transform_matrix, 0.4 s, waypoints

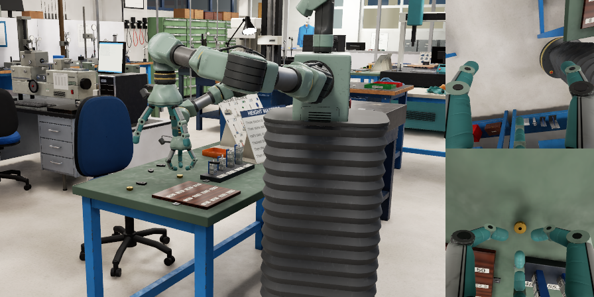R 598 -264 27, -1 0 -100, -62 -78 0, 40, tips 0 -29 133, 24 14 133, -24 14 133. L 424 420 304, 0 0 -100, 0 -100 0, 142, tips 0 82 147, 71 -41 147, -71 -41 147. Base. Camera -39 1744 582, 22 -95 -22, -97 -22 1
right matrix: 0.784 -0.621 -0.007 0.598 -0.621 -0.784 0.000 -0.264 -0.005 0.004 -1.000 0.027; gripper: 0.040; thumb: 0.000 -0.029 0.133; index: 0.024 0.014 0.133; middle: -0.024 0.014 0.133
left matrix: 1.000 0.001 -0.001 0.424 0.001 -1.000 0.000 0.420 -0.001 0.000 -1.000 0.304; gripper: 0.142; thumb: 0.000 0.082 0.147; index: 0.071 -0.041 0.147; middle: -0.071 -0.041 0.147
base: 0.000 0.000 0.000

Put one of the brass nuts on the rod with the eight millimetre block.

right matrix: 0.777 -0.630 -0.004 0.606 -0.630 -0.777 0.000 -0.266 -0.003 0.003 -1.000 -0.001; gripper: 0.041; thumb: 0.000 -0.028 0.133; index: 0.024 0.013 0.132; middle: -0.024 0.014 0.132
left matrix: 1.000 0.001 -0.001 0.424 0.001 -1.000 0.001 0.420 -0.001 -0.001 -1.000 0.304
base: 0.000 0.000 0.001
